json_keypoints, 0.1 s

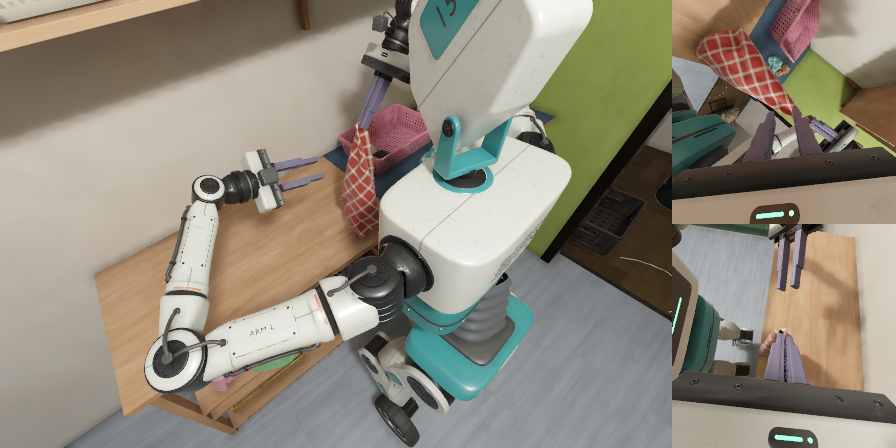R 375 -54 371, 5 55 -83, 100 -10 0, 2. L 386 102 313, -6 -96 -29, 71 -24 66, 30. Base. Camera -118 419 773, 54 -38 -75, -66 -75 -9
{"right": {"points": [368.3, -120.3, 471.4, 364.0, -53.1, 371.4, 385.7, -55.2, 371.5]}, "left": {"points": [392.3, 216.9, 347.7, 403.6, 96.2, 329.8, 367.7, 108.2, 296.7]}, "base": [0.0, 0.0, 0.000]}

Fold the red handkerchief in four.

{"right": {"points": [369.9, -117.2, 487.0, 365.3, -56.6, 383.0, 385.6, -58.4, 383.1]}, "left": {"points": [392.2, 219.7, 337.5, 400.7, 98.3, 323.1, 370.8, 111.1, 284.8]}}
